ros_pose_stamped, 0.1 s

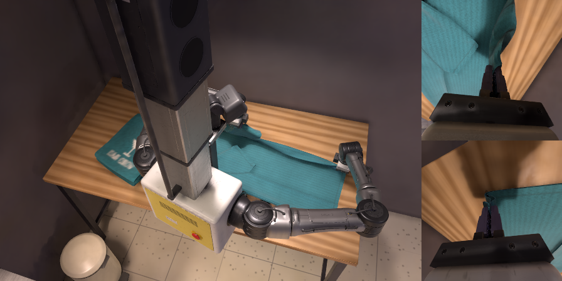R 563 -392 57, 20 3 -98, -97 -12 -20, 4. L 486 95 152, 17 2 -99, 98 12 17, 4. Base. Camera -456 -444 1450, 49 37 -79, 53 -84 -6
right_pose: {position: {x: 0.5629, y: -0.3919, z: 0.0570}, orientation: {x: -0.744, y: 0.660, z: -0.064, w: 0.076}}
right_gripper: {position: 0.0039}
left_pose: {position: {x: 0.4856, y: 0.0950, z: 0.1519}, orientation: {x: 0.659, y: 0.747, z: 0.063, w: 0.056}}
left_gripper: {position: 0.0039}
base: {forward: 0.0000, left: 0.0000, turn_left: 0.000}

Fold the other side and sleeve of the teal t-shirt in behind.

right_pose: {position: {x: 0.5547, y: -0.3929, z: 0.0569}, orientation: {x: -0.743, y: 0.659, z: -0.077, w: 0.089}}
right_gripper: {position: 0.0038}
left_pose: {position: {x: 0.4572, y: 0.0913, z: 0.1458}, orientation: {x: 0.658, y: 0.747, z: 0.071, w: 0.065}}
left_gripper: {position: 0.0041}
base: {forward: 0.0001, left: 0.0001, turn_left: 0.000}
